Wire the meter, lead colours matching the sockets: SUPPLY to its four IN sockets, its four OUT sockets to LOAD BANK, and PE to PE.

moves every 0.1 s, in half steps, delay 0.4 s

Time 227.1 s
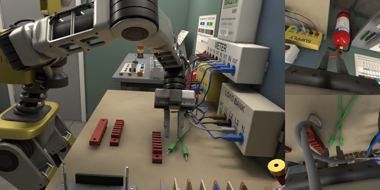C519 R524573381497581441600500496030e496496356 L534518524564577498504500600022e442500564

R500518500
R500516500
R500510500e502500506
hold
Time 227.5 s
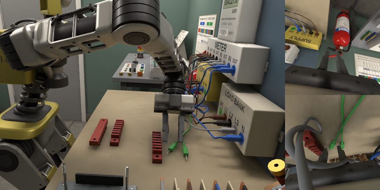C519 R524577381497581441600500496030e497498357 L534518524564577498504500600022e442500564

hold
hold
R500500500500500500470
hold
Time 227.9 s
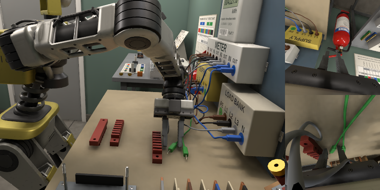C519 R524580381497581441600501496030e498500357 L534518524564577498504500600022e442500564

hold
hold
hold
hold
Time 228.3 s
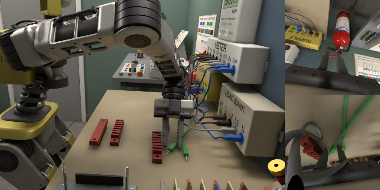C519 R524580381497581441600500496014e498499357 L534518524564577498504500600022e442500564

R499478498500496500500
R496458498500490500500
R491458501500476500500
R485470503500462500500
R479482505500450500500
R474492508500446500500e482476481
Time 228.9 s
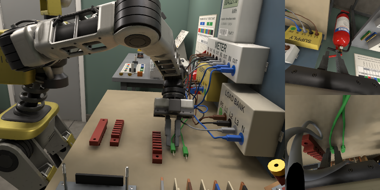C519 R524579381498581441600500497012e497498357 L534518524564577498504500600022e442500564

R473496514498446501500e486482488
R475498520498446501500e491506477
R478498528500444500500e493512476
R477498533500444500500e494500487
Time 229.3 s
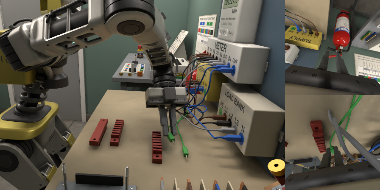C519 R521572381514581443597500523012e493493352 L534518524564577498504500600022e442500564

R476496539500446500500e495490496
R475496537500448500500e494490499
R479498529501460502500
R485500520501472502500
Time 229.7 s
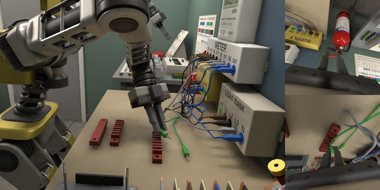C519 R516571386536581453579500561012e491492348 L534518524564577498504500600022e442500564

R494500512500486500500
hold
R500500500500500500500
hold
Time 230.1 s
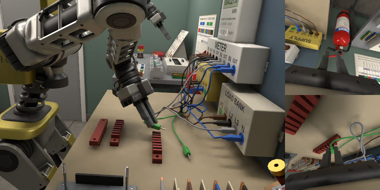C519 R510570393550581469551500586012e490490348 L534518524564577498504500600022e442500564

R498500504500498500500
R491506521500490500500
R480512544500482500500
R474514570500476500500e534504569
